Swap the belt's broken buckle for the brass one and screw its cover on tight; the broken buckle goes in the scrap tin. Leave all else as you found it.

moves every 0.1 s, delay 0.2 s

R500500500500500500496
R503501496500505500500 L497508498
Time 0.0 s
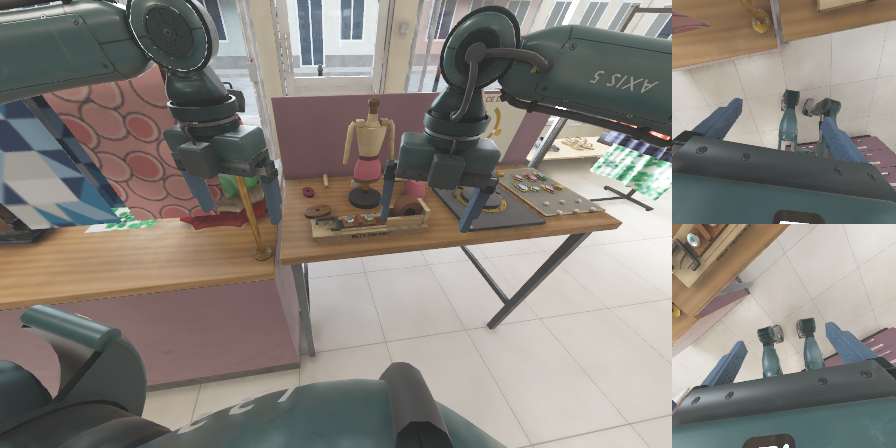C541 R536559317500600500597500478110e601516279 L465555315500600501597501476110e395512291

R507503490500513500494 L493519496
R510504485500519500500 L488533493
R511505483500521500495 L485543491
R512505482500522500500 L483549490
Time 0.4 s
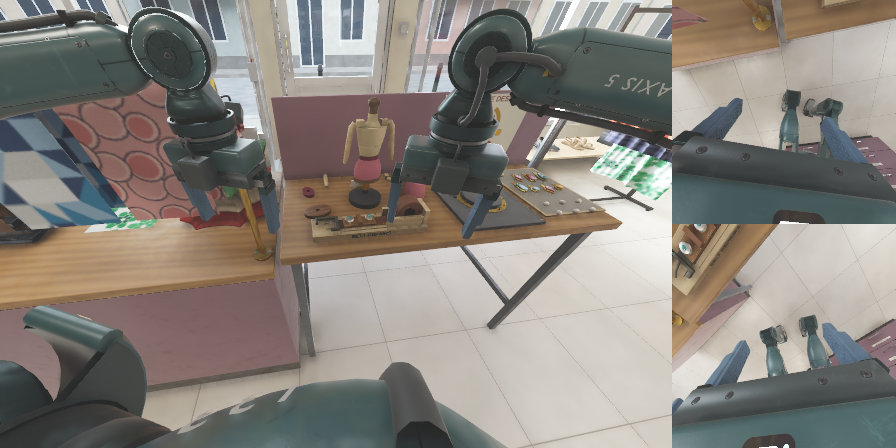C541 R538559315500600500595500469102e603516278 L464558314500600501597501476110e394514290

R512506482500523500496 L482551489
R512505482500523500500 L482551489
R512505482499523500496 L482550489e485523483
R512505482499522500500 L482550489e486521482
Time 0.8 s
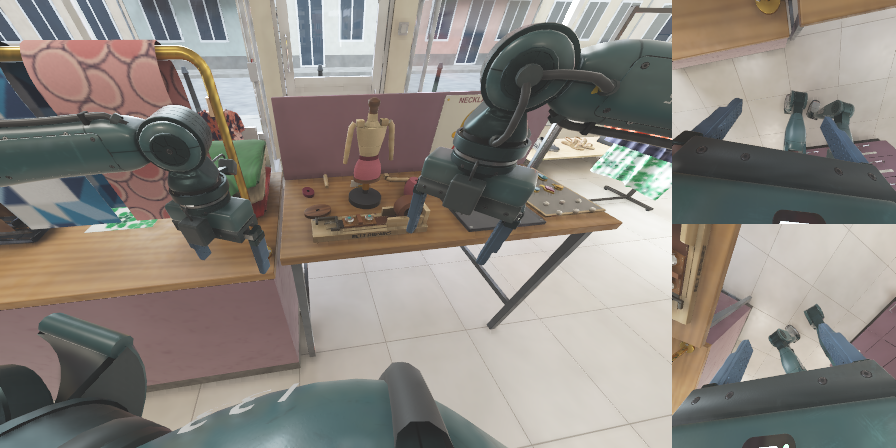C541 R544562307500600501578501437093e610516273 L456581310500600501597500476110e386525285

R512506482500522500496 L482551489
R511505483500522500500e513497483 L481551490
R512505483500523500496e512497483 L482550490
R512505482500523500500e512498483 L481550489
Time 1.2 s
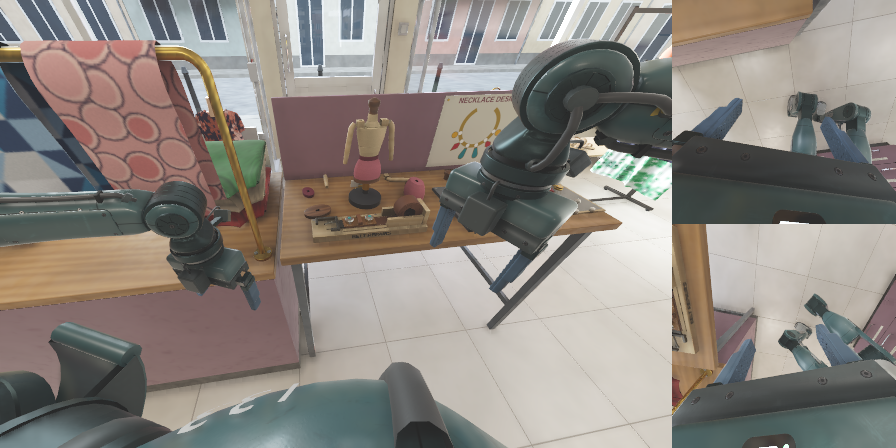C541 R549564299500600501554501416085e616516267 L449602305500600500597500476110e380535278

R512505482500523500495 L481550487e495513486
R512505482499522500500 L481549484e496512487
R512505483499522500496 L482546479500500500500e497509488
R512505482500522500500 L482543472
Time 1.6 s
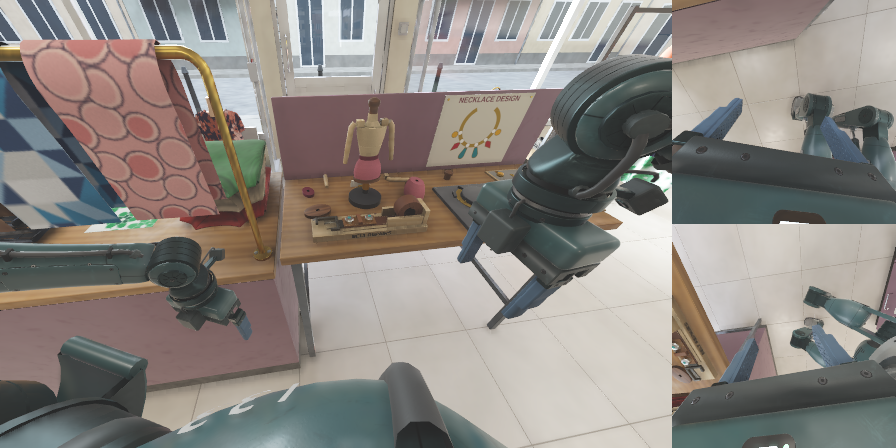C541 R553566293500600501527501404076e621515260 L442621301500600500597500476110e377541271

R512506482500522500500 L483538466
R510505484500520500500 L483534462
R509504487499517500500 L484530458499501500500
R506502491499512500500 L485528456
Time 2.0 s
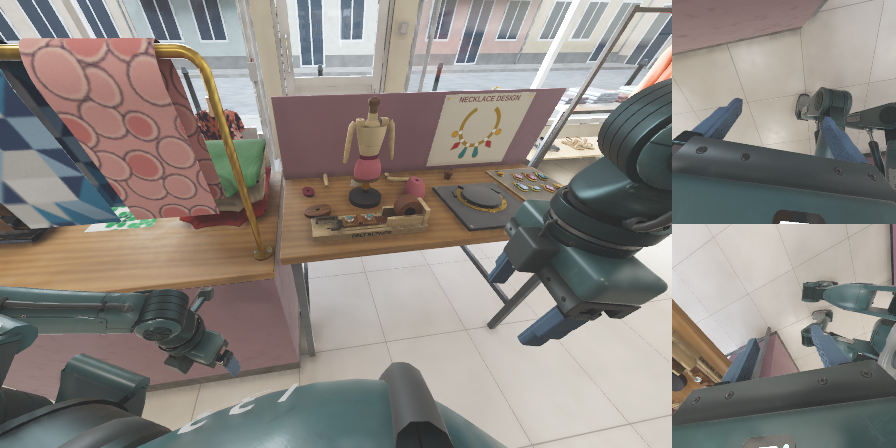C541 R559568285500600500491500400072e627516252 L434641288500600500597500476110e376544266

R503501496500505500497 L486526458500500500500
L488522465
L491515475
L495508486
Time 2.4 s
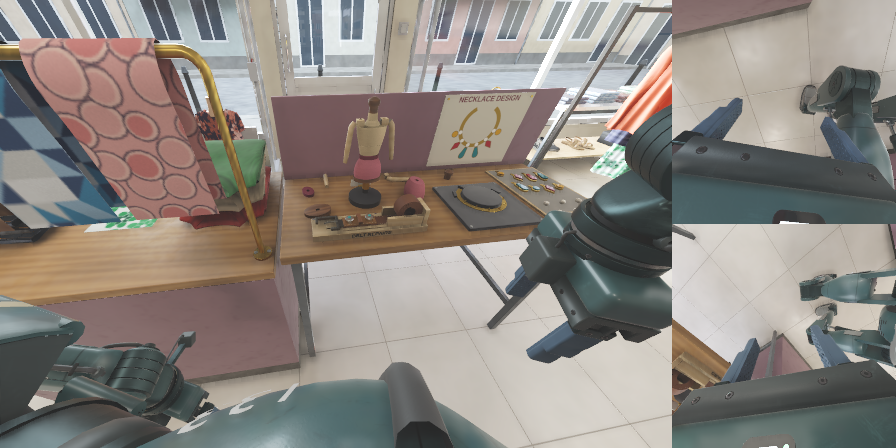C541 R562569281500600500477500403072e629517247 L428653270500600500597500476110e375545263

L498503494
L500501499
hold
hold
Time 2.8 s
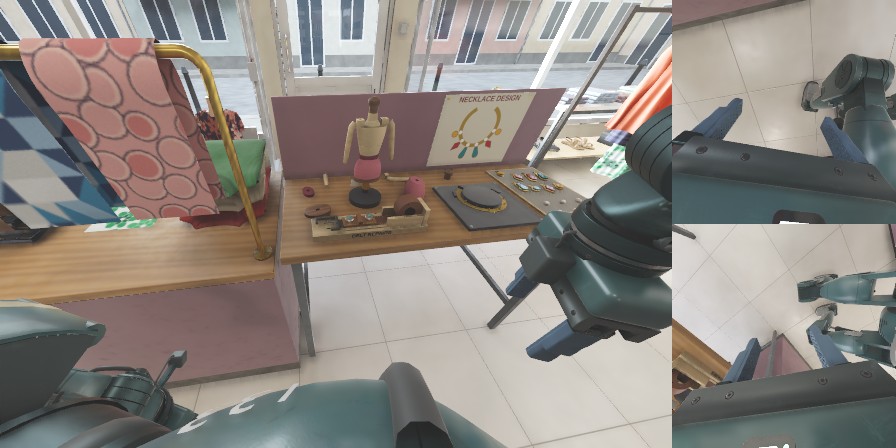C541 R562569281500600500477500403069e629517247 L426656265500600500597500476110e375546265

hold
B501500501
B507498507
B519494519
B533490532
B544487543
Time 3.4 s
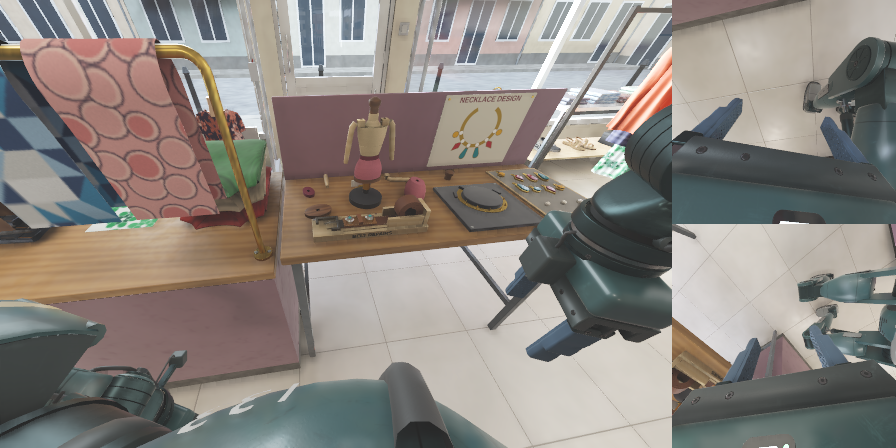C541 R562569282500600500477500403069e629517248 L427656265500600500597500476110e376546265

B552485551
B558483557
B562483561
B562483560
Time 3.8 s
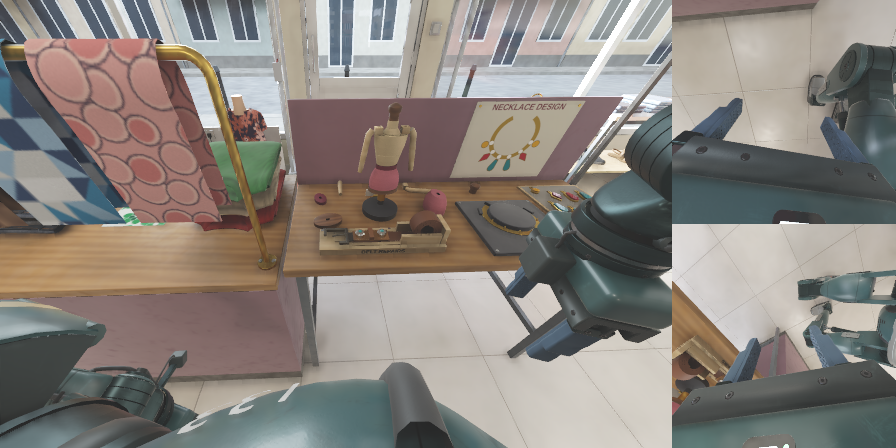C541 R562569282500600500477500403069e629517248 L427656265500600500597500476110e376546265

R499500500 B558484557
B552485551
B543488543
B533491533
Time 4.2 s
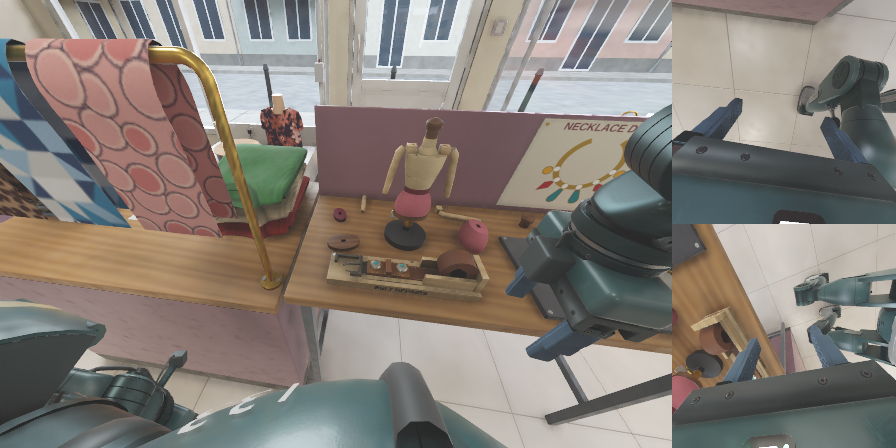C541 R562569281500600500477500403069e629517247 L426656265500600500597500476110e375546265

B520494520
hold
hold
hold
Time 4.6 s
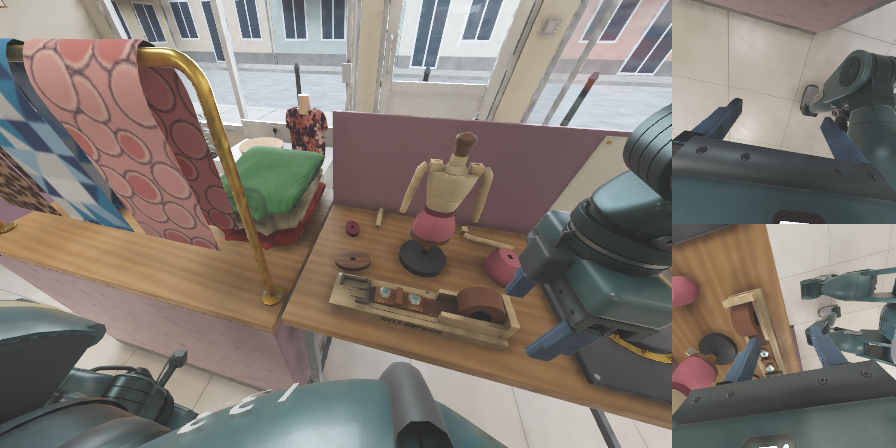C541 R561569281500600500477500403069e629517247 L426656265500600500597500476110e376546265

hold
hold
hold
R499500501
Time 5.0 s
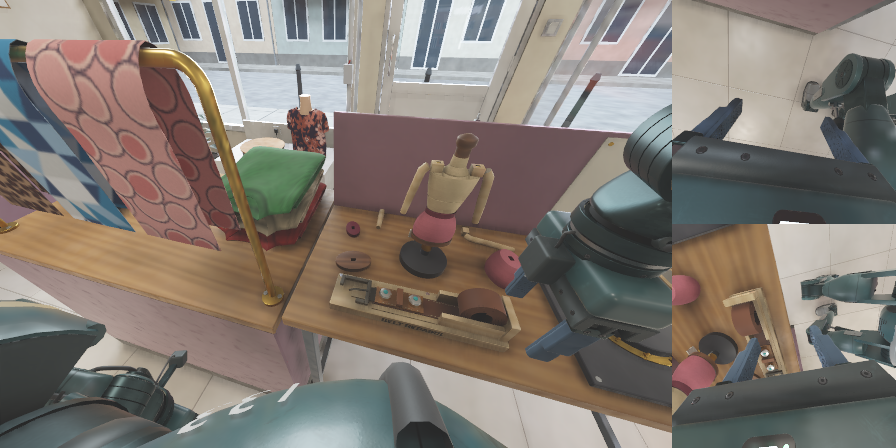C541 R562569282500600500477500403069e629517248 L427656265500600500597500476110e376546265

R492500508
R483500516
R474500525
R469501530
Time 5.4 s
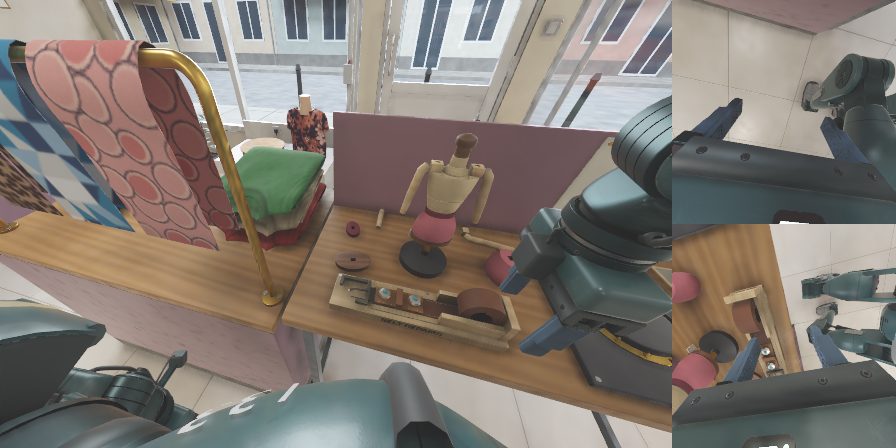C541 R559569284500600500477500403069e628517249 L426656265500600500597500476110e375546265

R465503534
R464506535e465494538
R467517532
R472528527501501500500
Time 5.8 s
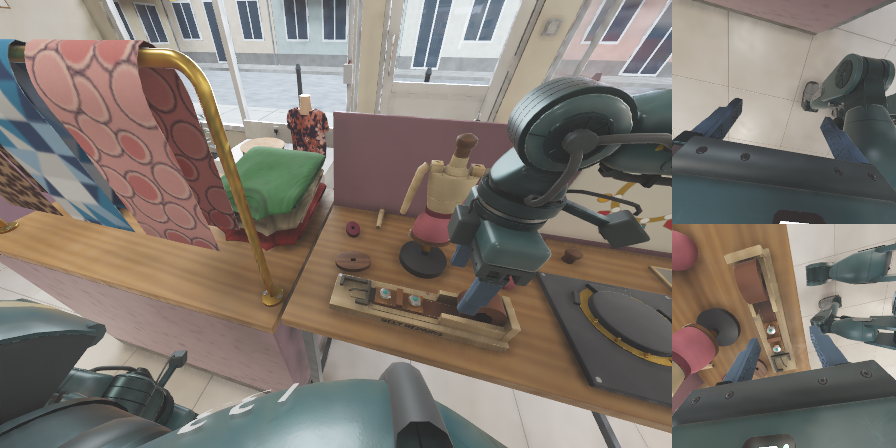C541 R547569294500600500477500403069e617514265 L426656265500600500597500476110e376546265

R479535521
R485534516
R490528510
R493519507
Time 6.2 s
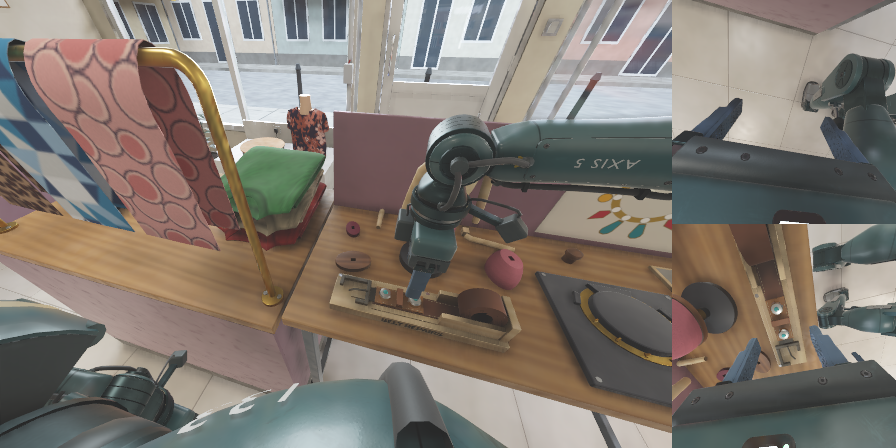C541 R535579306500600500476500403069e604516277 L427656265500600500597500476110e376546265

R497510503
R499503501
hold
hold
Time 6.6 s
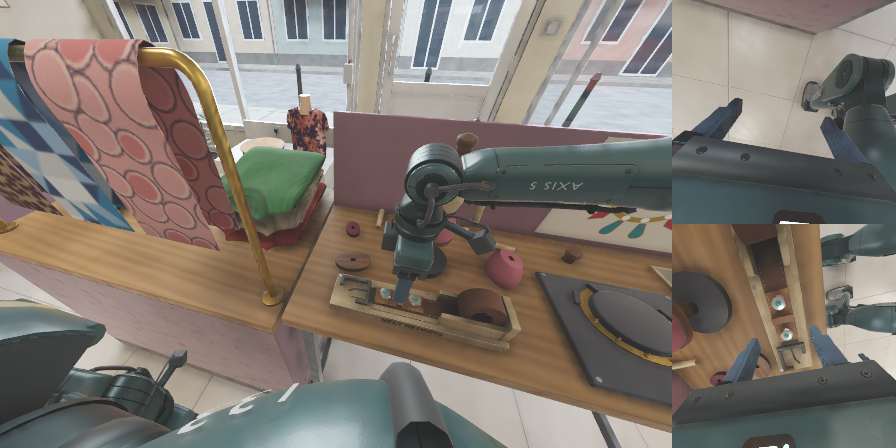C541 R531588309500600500476500403069e601521281 L427656265500600500597500476110e376546265

hold
R499501500500511500497
R498502501500524500494
R498503501500536500500e495493501
R498504501500544500495
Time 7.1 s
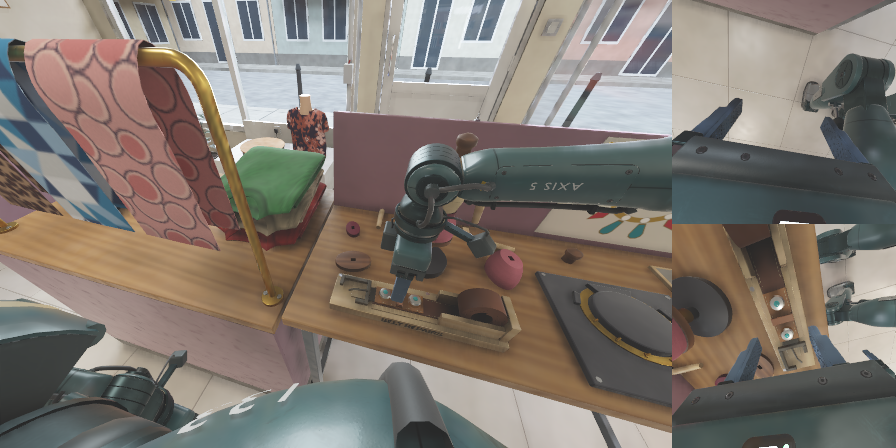C541 R531588309500600500471500404066e601521281 L426656265500600500597500476110e375546265

R497505501500549500500
R497505501500551500495
R497504501500552500500
R497504501500552500495e493491501
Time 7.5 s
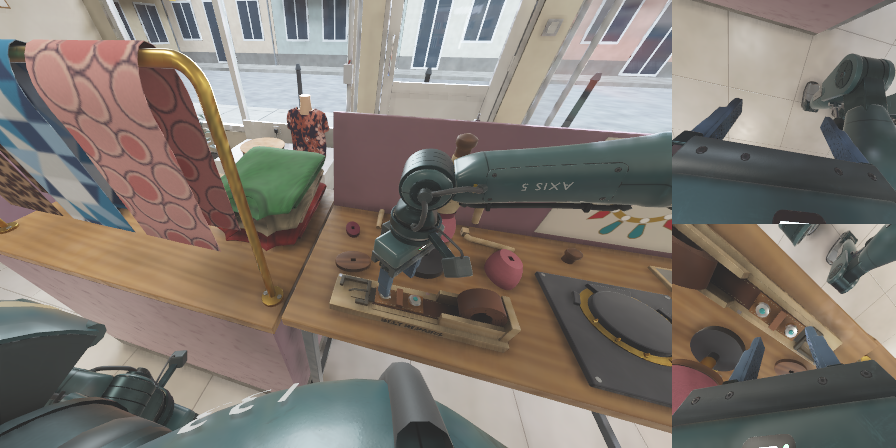C541 R530590309500600500416500446054e599519282 L426656265500600500597500476110e376546265

R497505501500553500500
R497505501500552500496
R497505501500552500500
R498504501500552500495
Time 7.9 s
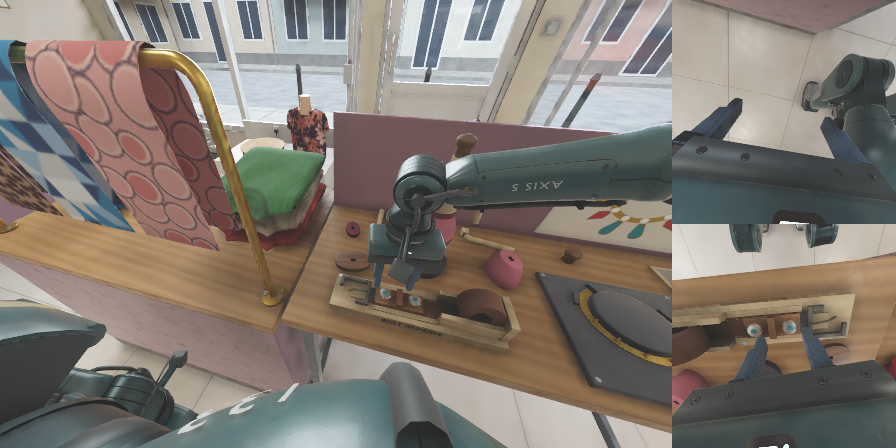C541 R529593310500600500402500519045e596516282 L427657265500600500597500476110e376546265

R497504501500552500500
R497505500500552500496e491490500
R497504501500548500500
R498503501500542500500
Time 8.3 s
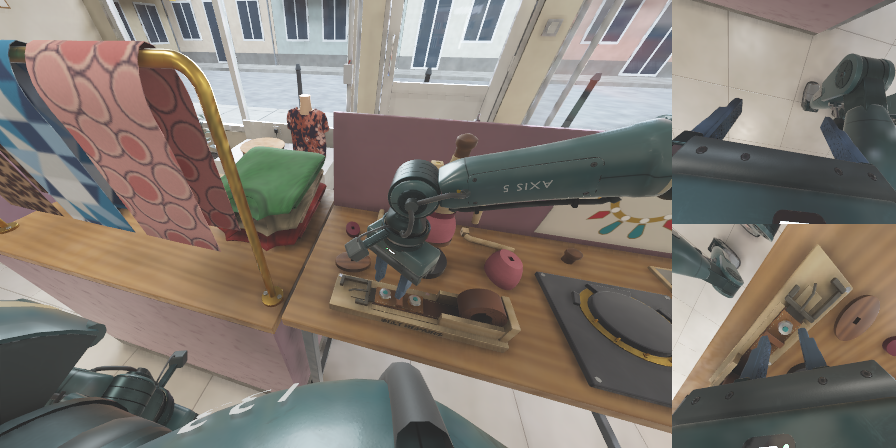C541 R528595310500600500442500582036e593514283 L426656265500600500597500476110e376546265

R499503501500532500500
R499502500500521500500
R499501500500511500500
hold
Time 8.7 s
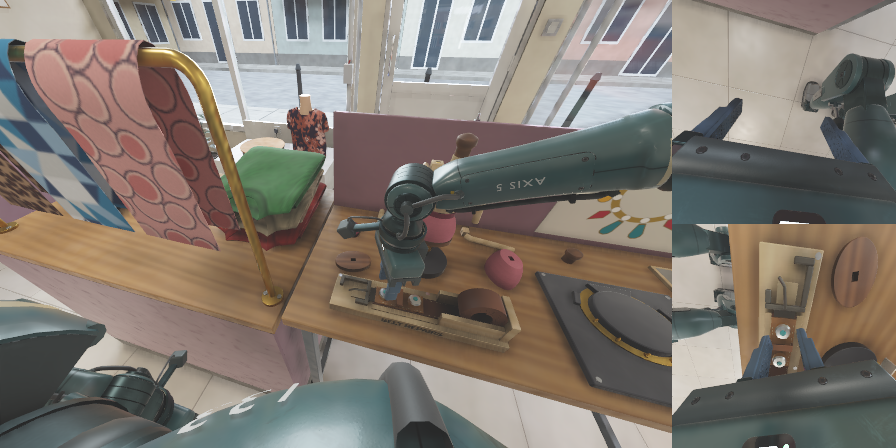C541 R527596310500600500489500599035e590510283 L427656265500600500597500476110e376546265

hold
R500506499500501500497
R500512499500502500500
R500513499500502500500
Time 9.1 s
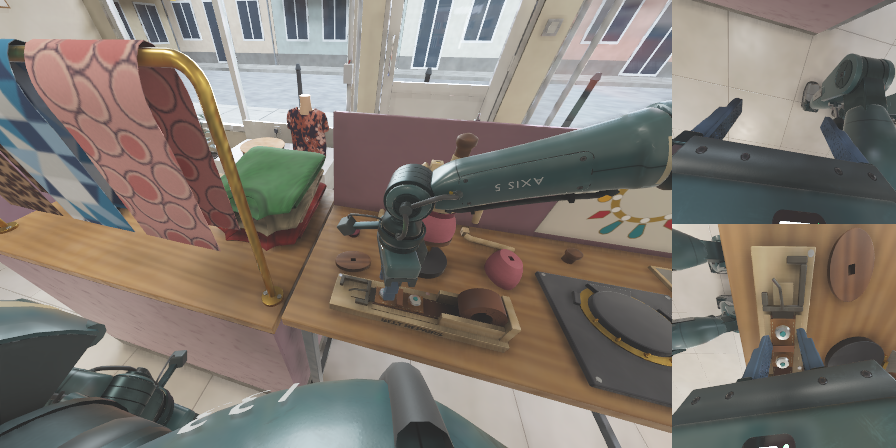C541 R527596310500600500499500600035e590510283 L427656265500600500597500476110e376546265

R500510500
hold
R500502499
hold
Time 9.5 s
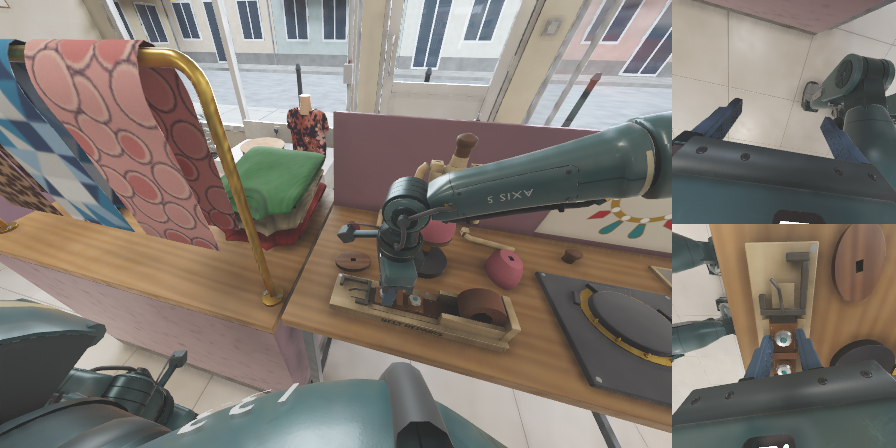C541 R527600310500600500502500600032e589512284 L427656265500600500597500476110e376546265

R500500500
R500500501500501500500
R500501501
R500503500
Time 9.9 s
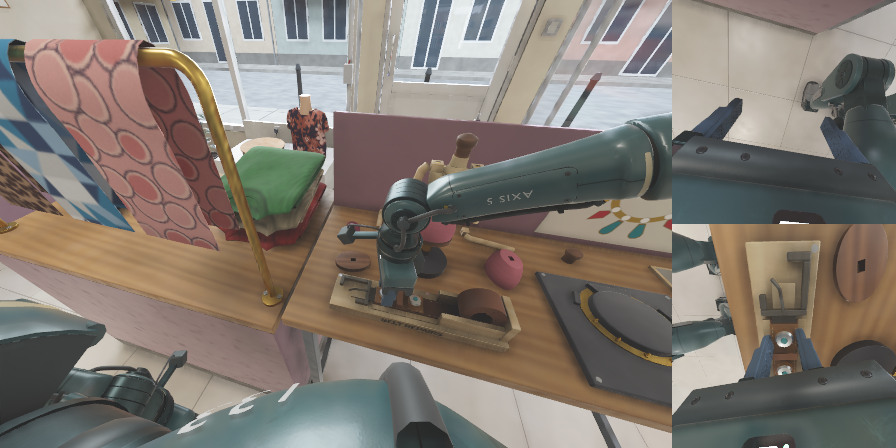C541 R527601310500600500502500600032e589512284 L427656265500600500597500476110e376546265

R500504500
R500504500
R500504500
R500504500
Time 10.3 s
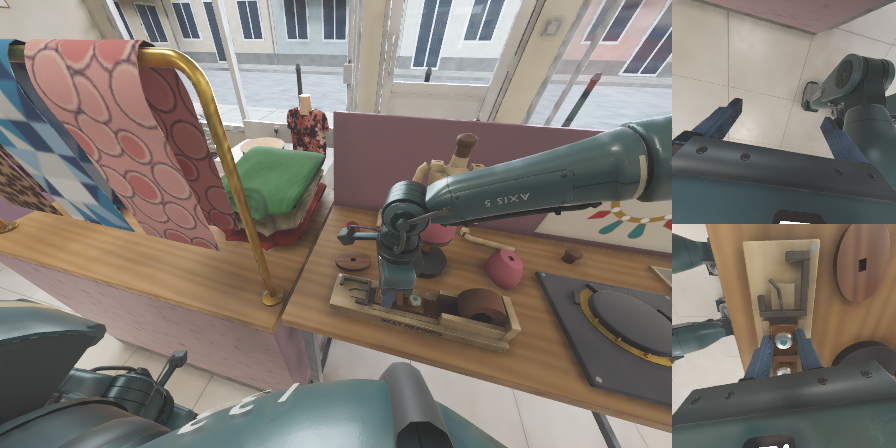C541 R527602310500600500503500600032e589513284 L427656265500600500597500476110e376546265

R500500500
hold
hold
hold
hold
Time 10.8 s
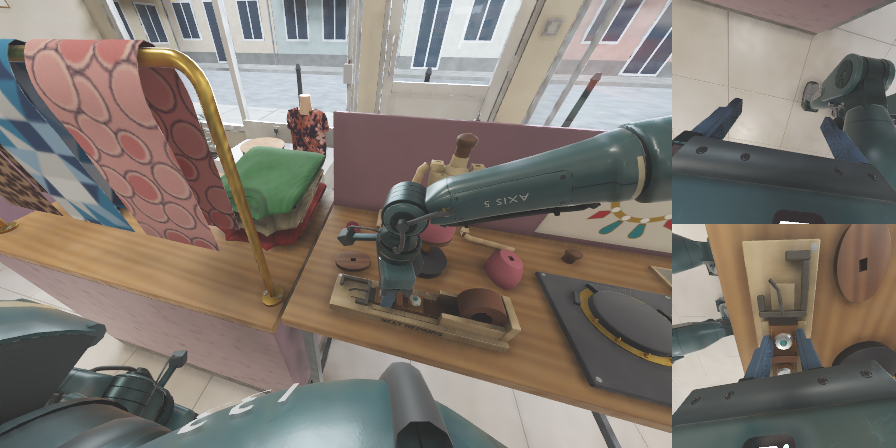C541 R527602310500600500503500600032e589513285 L426656265500600500597500476110e376546265

hold
R500499500
R500498499
hold
R500499500
hold
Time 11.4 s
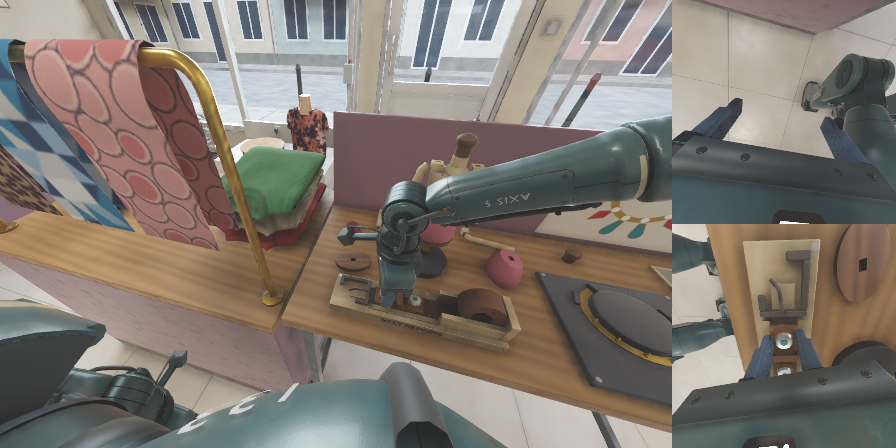C541 R527602310500600500503500600032e589512284 L427656265500600500597500476110e376546265

hold
R500500500500500500468
hold
hold
hold
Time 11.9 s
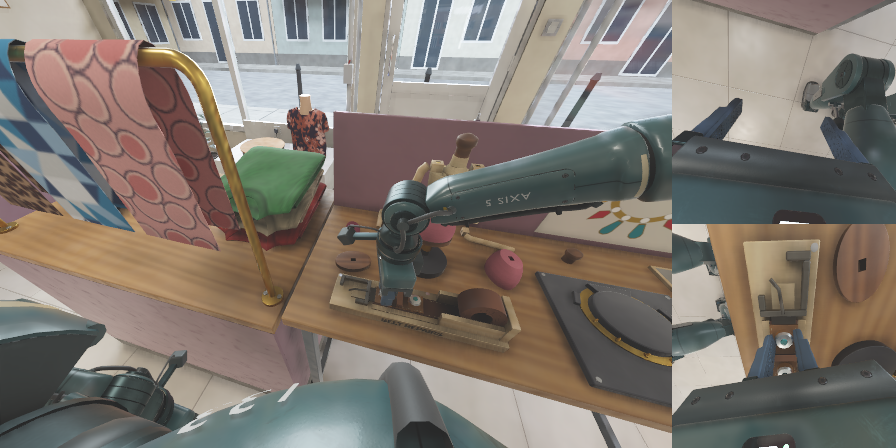C541 R527602310500600500503500600024e589512284 L427656265500600500597500476110e376546265

R500500500500497500500
R500500500500484500500
R500500500500468500500
R500500500500454500500
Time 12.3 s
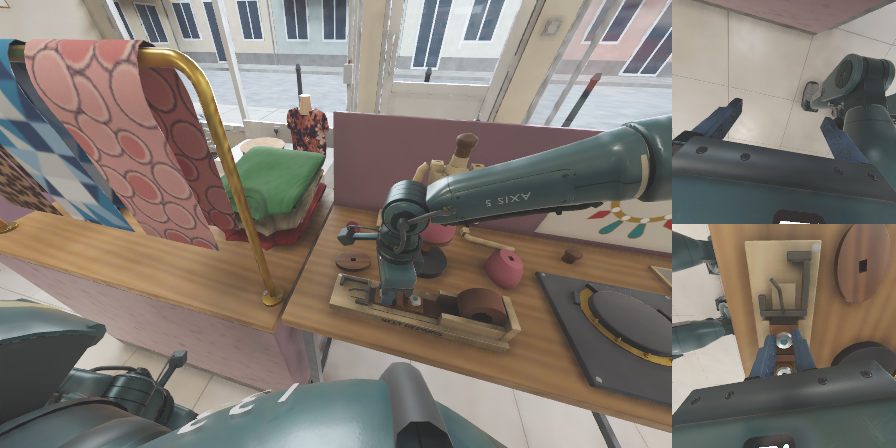C541 R527602310500600500501500600023e589512284 L427656265500600500597500476110e376546265

R500500500500444500500
R500500500500440500500
R500500500500440500500
R500500500500439500500e503507501
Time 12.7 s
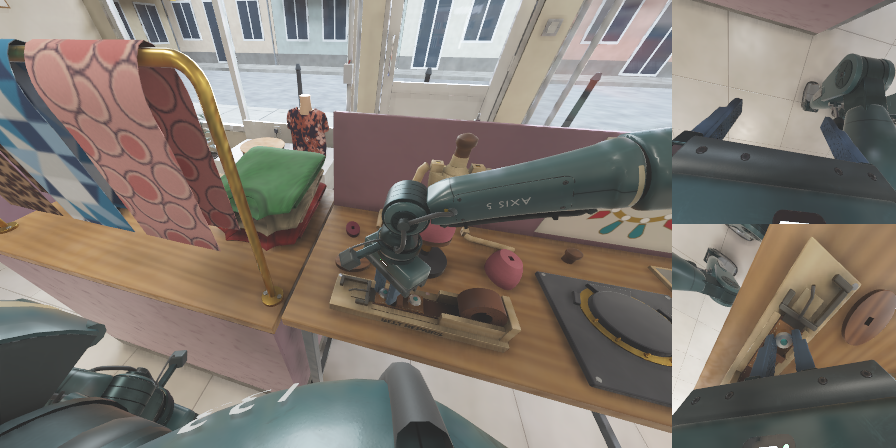C541 R527602310500600500435500576023e591516285 L427656265500600500597500476110e376546265

R500500500500440500500
R500500500500440500500
R500500500500440500500
R500500500500439500500
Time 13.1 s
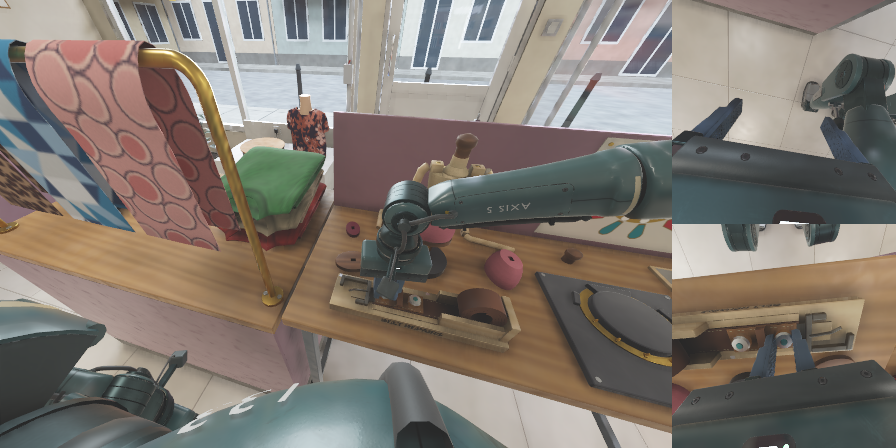C541 R527602310500600500400500500023e593520285 L427656265500600500597500476110e376546265

R500500500500440500500
R500500500500439499500e500505501
R500500500500440499500
R500500500500440500500
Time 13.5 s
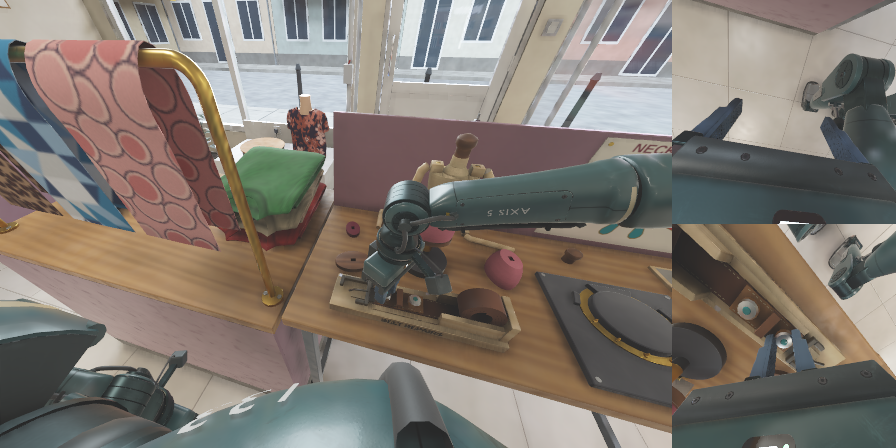C541 R527602310500600500437500422023e594524286 L426656265500600500597500476110e376546265

R500500500500439500500
R500500500500440500500e501503500
R500500500499439500500
R500500500500440500500
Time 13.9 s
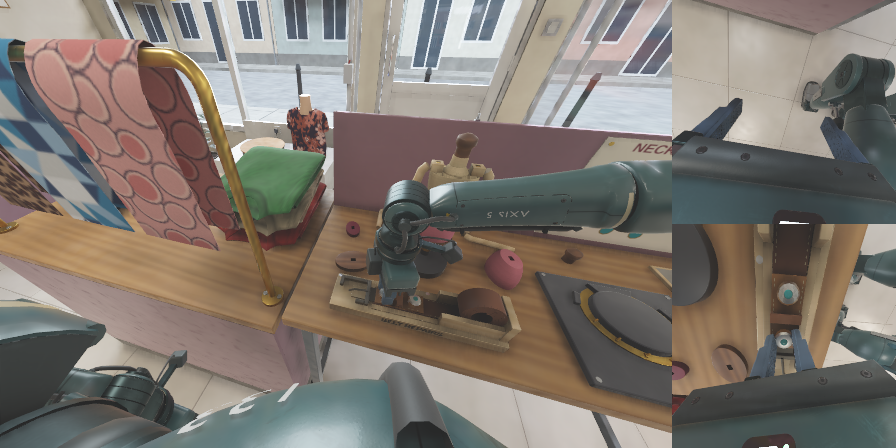C541 R527601310500600500508500400023e595526286 L427656265500600500597500476110e375546265

R500500500500440500500
R500500500500439500500
R500500500500440499500e499502501
R500500500500440499500
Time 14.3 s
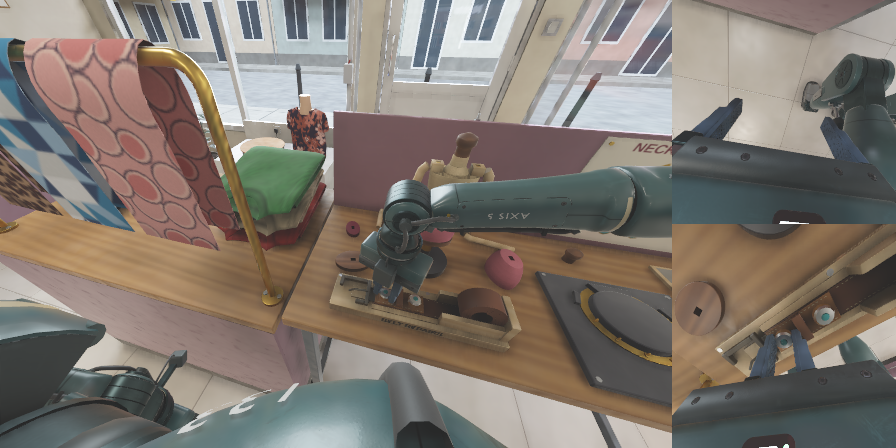C541 R527601310500600500582500443023e596528286 L427656265500600500597500476110e375546265

R500500500499440499500
R500500500499439499500
R500500500500441499500e501502500
R500500500500453500500
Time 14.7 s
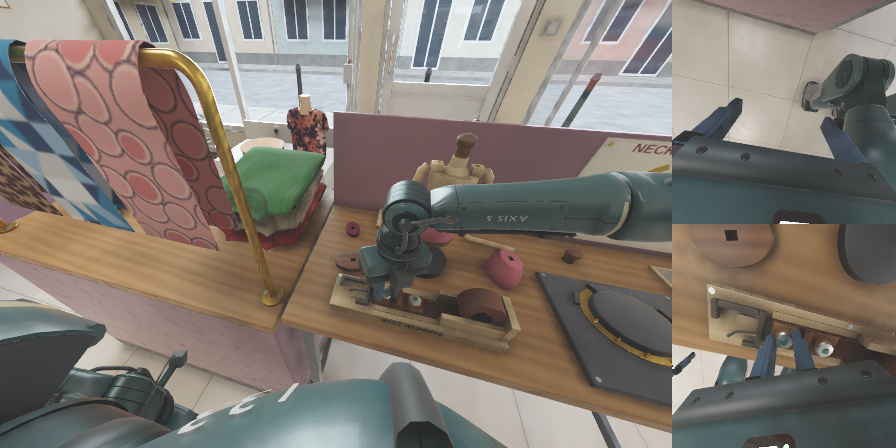C541 R527602310500600500597500526023e596530286 L426656265500600500597500476110e376546265

R500501500500467500510
R500501500500482500508
R500500500
hold
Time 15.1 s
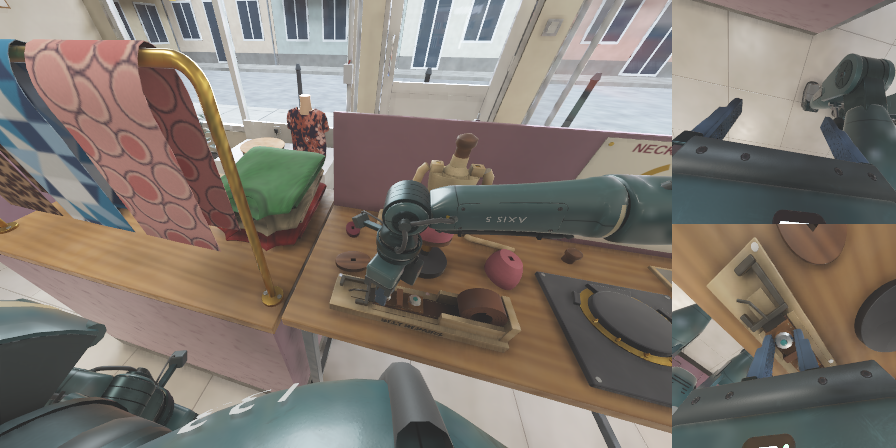C541 R527602310500600500556500583032e597531286 L427656265500600500597500476110e376546265

R500499500500502500500
R500495500500507500500
R500491500500516500500
R500493500500535500500e499491499
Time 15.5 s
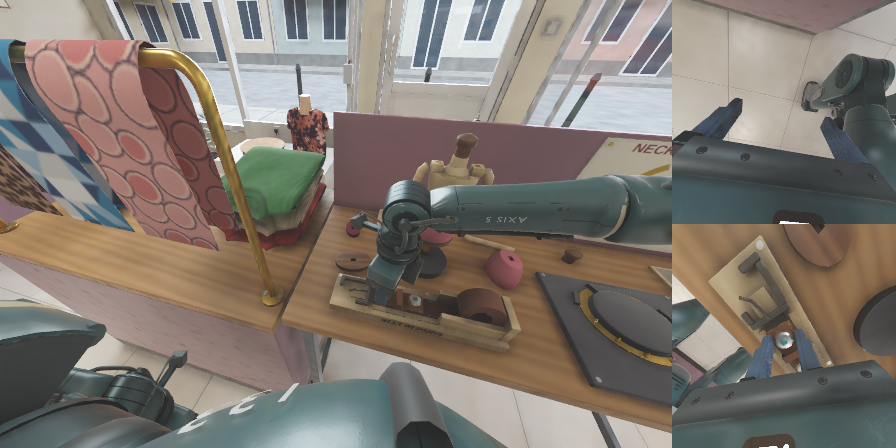C541 R527601310500600500555500584031e597531286 L427656265500600500597500476110e376546265

R500497500500551500500
R500500500500559500500
R500500500500561500500
R500500500500561500500e498494500
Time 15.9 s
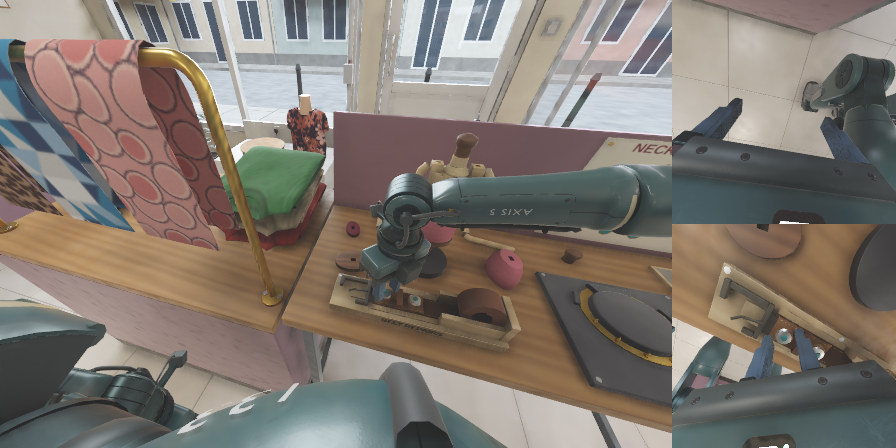C541 R527599310500600500591500541031e596528286 L427656265500600500597500476110e376546265

R500500500500562500500
R500500500501562500500
R500500500501562500500
R500499500500562500500e498492499
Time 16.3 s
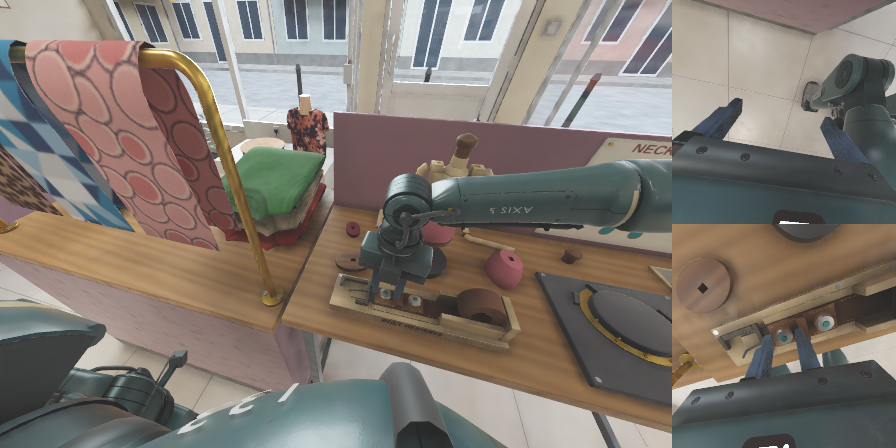C541 R527599310500600500594500465031e596526286 L427656265500600500597500476110e376546265

R500500500500562500500
R500500500500561500500
R499500500501562500500
R500500500501561500500e497491499
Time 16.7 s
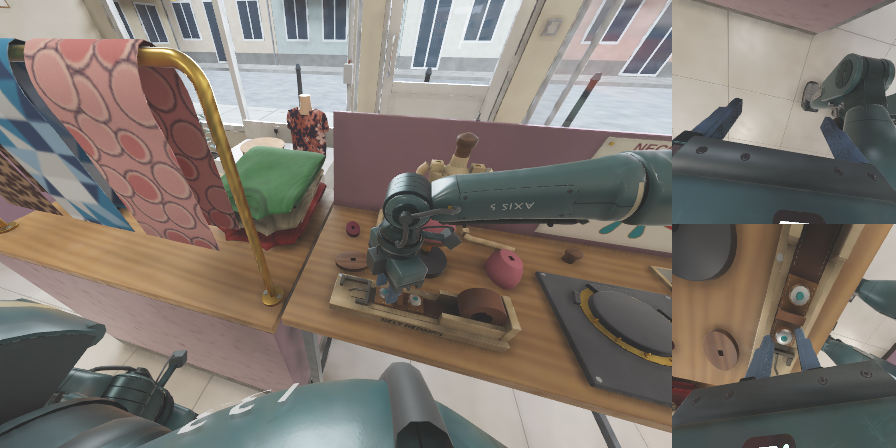C541 R527599310501600500520500402031e595524285 L427656265500600500597500476110e375546265

R500500500500561500500
R500500500500561501500
R500500500500562500500e496490499
R500500500500562500500
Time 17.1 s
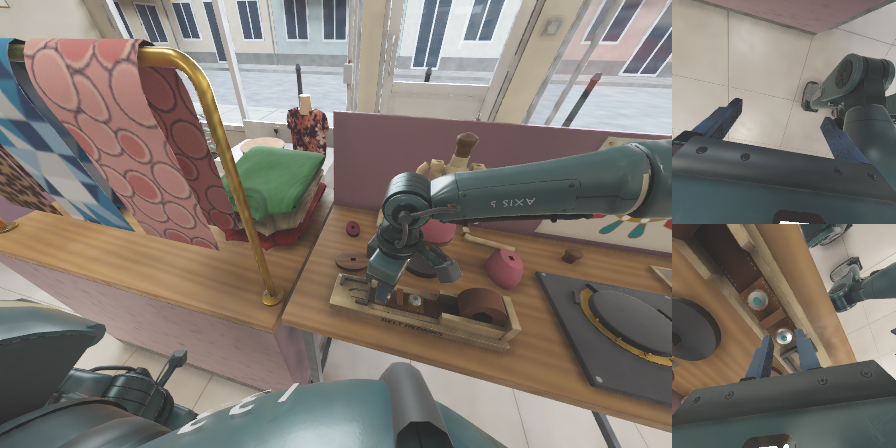C541 R527599310500600500437500422031e594520285 L427656265500600500597500476110e375546265

R500499500501562500500
R500500500501561500500
R500500500500561500500e493488499
R500500500500562500500
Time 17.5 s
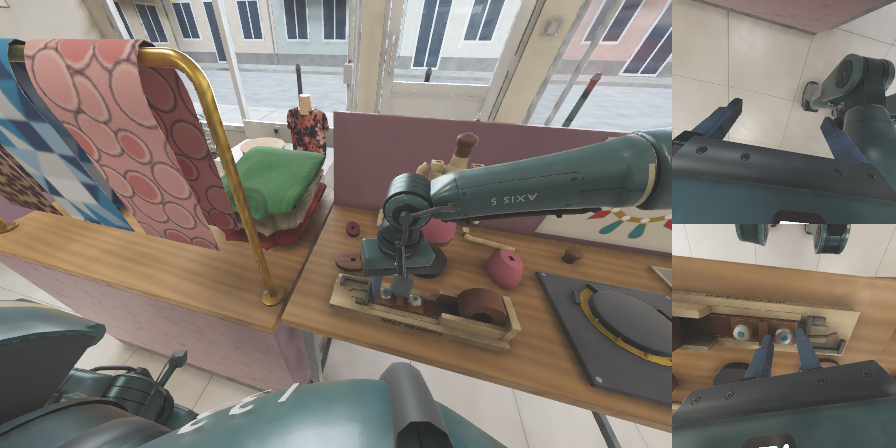C541 R527599310500600500400500501031e592517284 L426656265500600500597500476110e375546265

R500499500500562500500
R500500500500562500500
R500501500500560500500
R500505500500550500500
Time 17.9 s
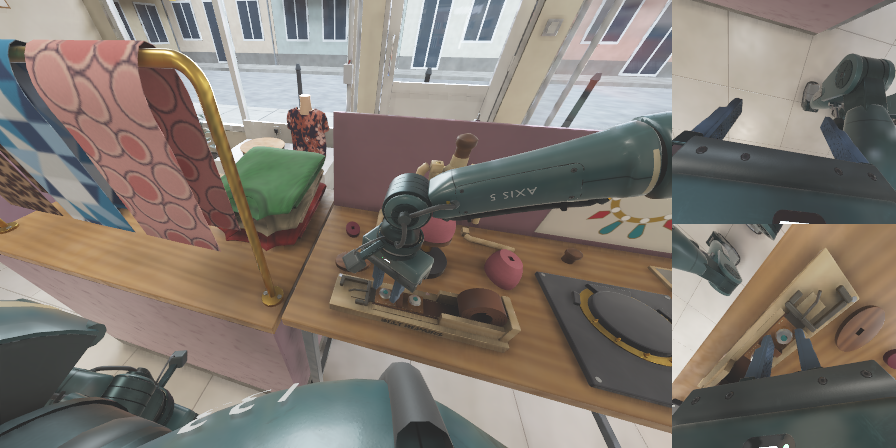C541 R527599310500600500439500579031e590512284 L426656265500600500597500476110e376546265

R500509500500538500500
R500507500500521500500
hold
R500500500
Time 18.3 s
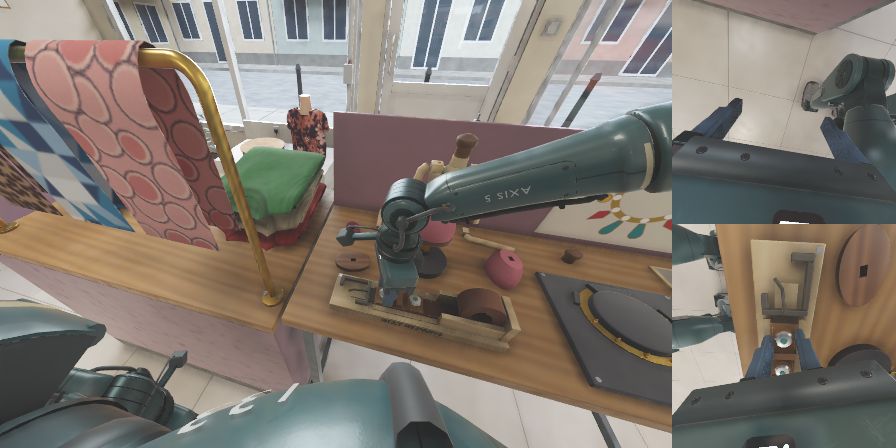C541 R527601310500600500496500600031e587509284 L427656265500600500597500476110e376546265

hold
R500500500500500500469
hold
hold
hold
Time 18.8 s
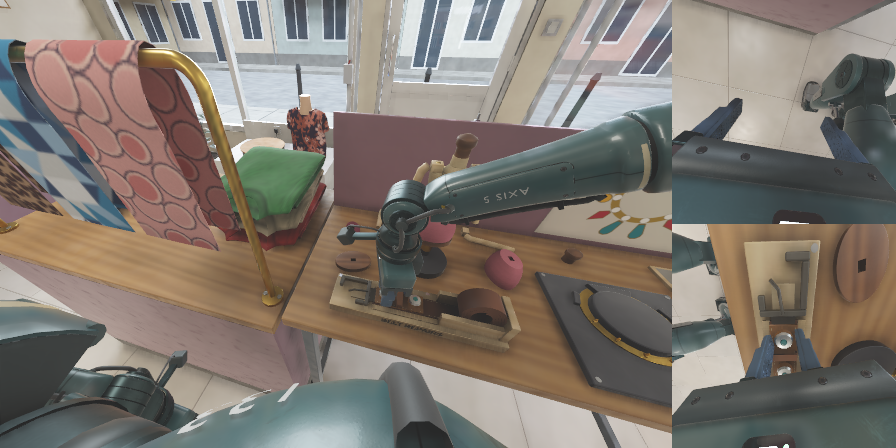C541 R527602310500600500502500600031e586509284 L427656265500600500597500476110e376546265

R500500500500497500500
R500500500500484500500
R500500500500469500500
R500500500500454500500e505507501
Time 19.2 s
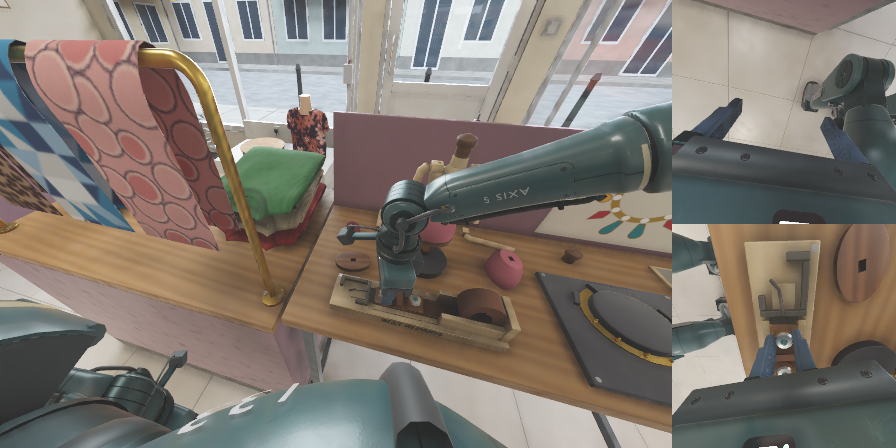C541 R527602310500600500501500600023e586509284 L427656265500600500597500476110e376546265

R500500500500445500500
R500500500500441500500
R500500500500440500500
R500500500500439500500
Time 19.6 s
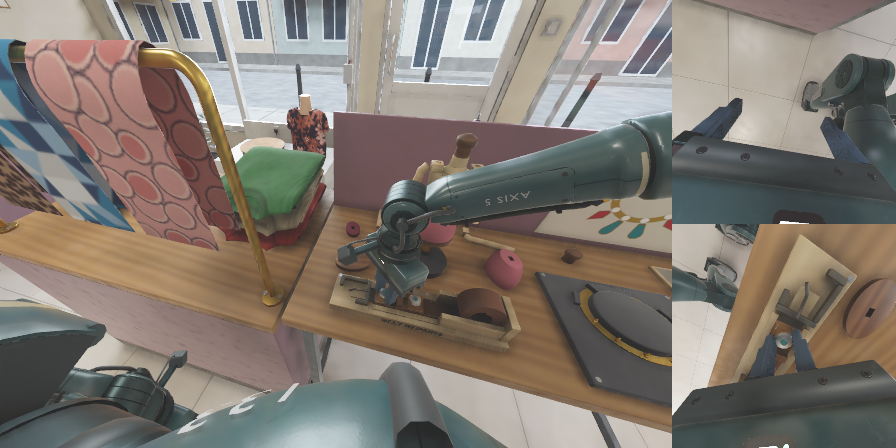C541 R527602310500600500453500588023e589512284 L427656265500600500597500476110e376546265

R500500500500439500500
R500500500500440500500e503507501
R500500500500439500500
R500500500500440500500
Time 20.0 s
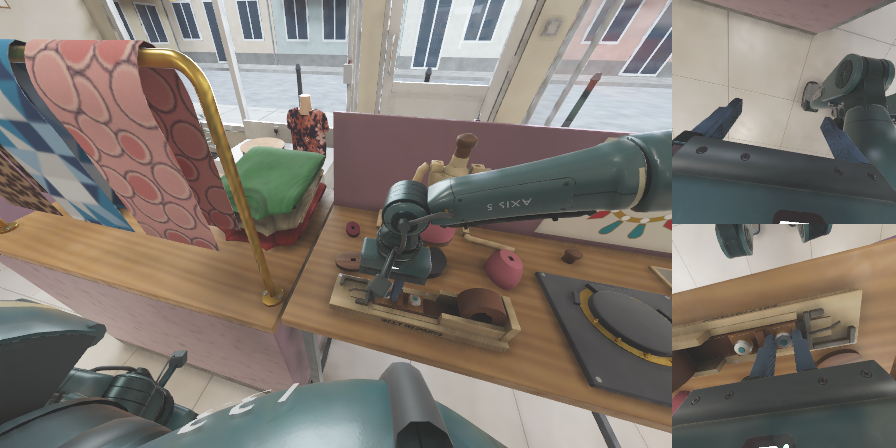C541 R527602310500600500401500510023e592517285 L427656265500600500597500476110e376546265

R500500500500439499500
R500500500500440499500
R500500500499440500500
R500500500499440500500e500505501
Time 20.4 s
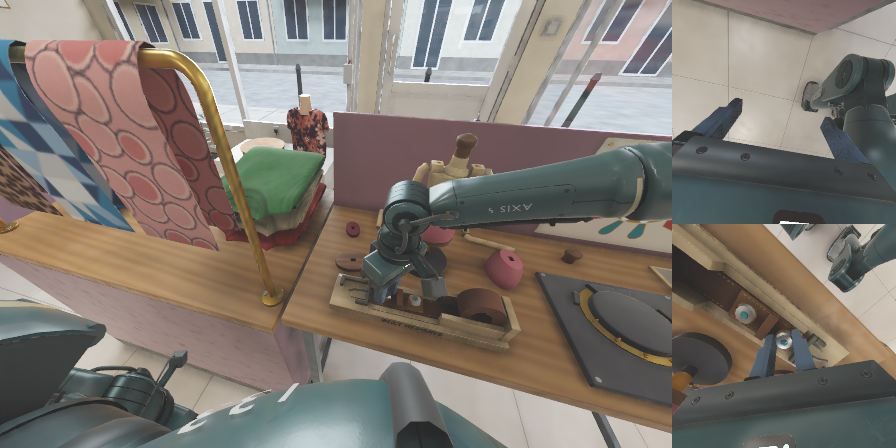C541 R527602310500600501429500430023e593521285 L426656265500600500597500476110e376546265

R500500500500439500500
R500500500500440500500
R500500500500439500500
R500500500500439500500
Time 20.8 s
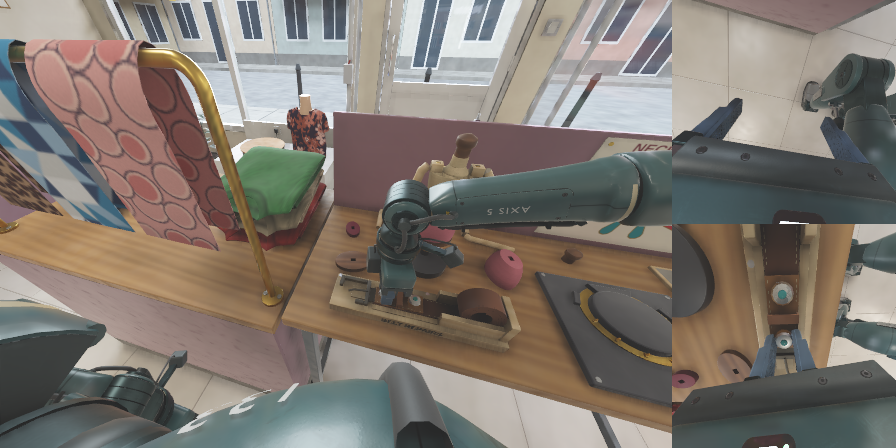C541 R527601310500600500497500400023e594523286 L426656265500600500597500476110e376546265

R500500500500440500500e501503500
R500500500500440500500
R500500500500440499500
R500500500500440499500
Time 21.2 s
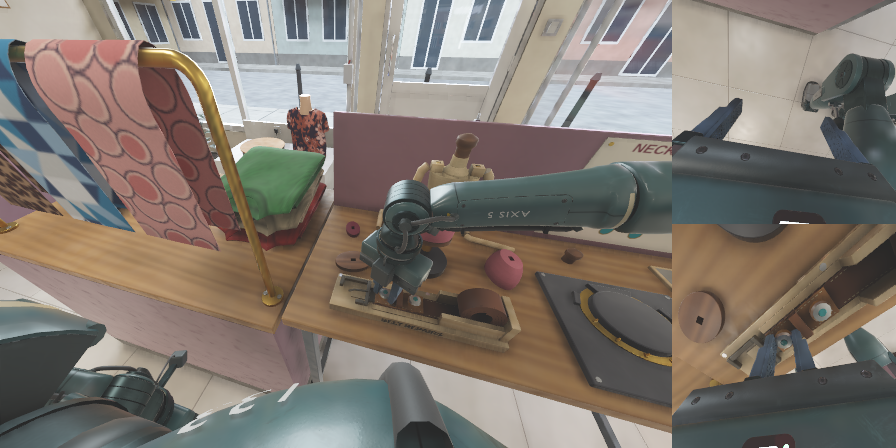C541 R527601310500600500575500434023e595526286 L427656265500600500597500476110e376546265

R500500500499440499500
R500500500499440499500
R500500500500442500500e501503500
R500500500500453500500
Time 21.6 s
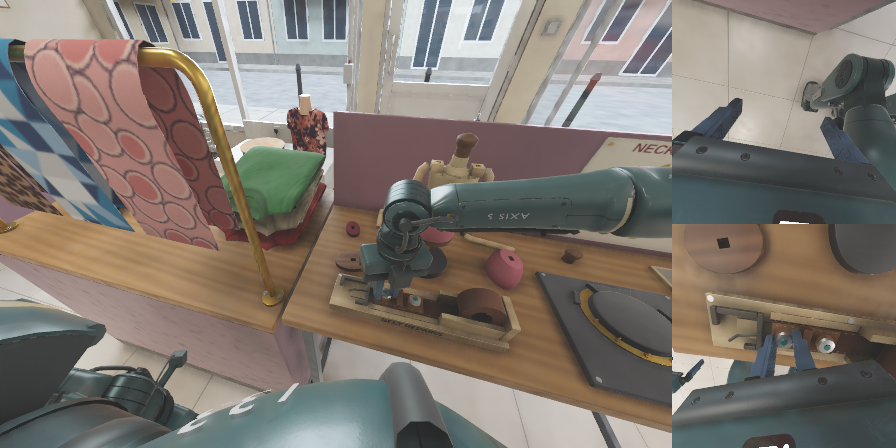C541 R526601310500600500596500526023e596529286 L427656265500600500597500476110e375546265

R500501500500467500510
R500501500500482500508
R500500500
hold
